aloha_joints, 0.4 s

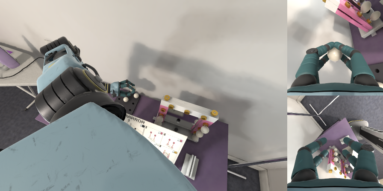R joints 68 57 -64 106 -99 101 50, 464 -259 1183, -1 0 -100, -100 9 0, 39, tips 18 -27 131, 19 28 131, -19 27 131, -19 -27 131. L joints 21 80 -103 73 57 74 36, 322 459 990, 83 -51 -22, -39 -24 -89, 0, tips 19 4 130, 19 -8 131, -19 -21 131, -19 20 131. Torso joints 916. Base. Head 52 56. Camera 97 57 1604, 34 44 -83, 79 -61 0
[0.367, 1.403, -1.791, 1.269, 0.991, 1.293, 0.632, 0.00, 0.019, 0.004, 0.130, 0.019, -0.008, 0.131, -0.019, -0.021, 0.131, -0.019, 0.020, 0.131, 1.192, 1.001, -1.112, 1.853, -1.728, 1.758, 0.881, 0.35, 0.018, -0.027, 0.131, 0.019, 0.028, 0.131, -0.019, 0.027, 0.131, -0.019, -0.027, 0.131, 0.916, 0.000, 0.000, 0.000, 0.909, 0.978]

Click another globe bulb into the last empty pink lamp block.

[0.526, 1.644, -1.686, 1.618, 0.581, 0.858, 0.471, 0.00, 0.018, -0.006, 0.125, 0.019, 0.007, 0.123, -0.019, -0.004, 0.126, -0.019, 0.004, 0.125, 1.192, 1.003, -1.112, 1.854, -1.727, 1.758, 0.881, 0.35, 0.018, -0.028, 0.131, 0.019, 0.027, 0.131, -0.019, 0.028, 0.131, -0.019, -0.028, 0.131, 0.916, 0.000, 0.000, 0.000, 0.906, 0.978]
